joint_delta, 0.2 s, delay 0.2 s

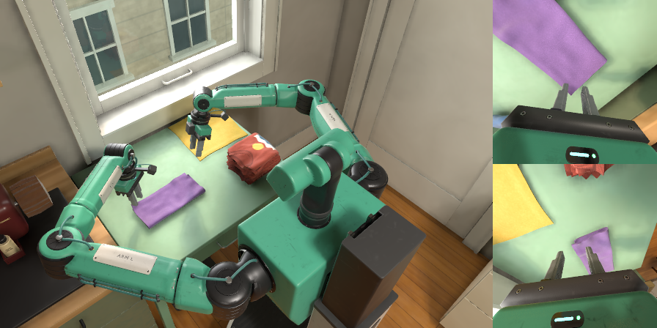R joints 93 25 -90 82 105 -79 -24, 650 -42 874, -6 30 -95, -98 16 12, 43. L joints 97 41 -101 91 -80 86 -96, 621 231 831, -10 -2 -99, -58 81 4, 26. Torso joints 489. Base. Camera -249 470 1912, 51 -44 -74, -64 -77 1

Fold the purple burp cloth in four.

R505521499535501514540500 L499515502536476486428500 B500500500
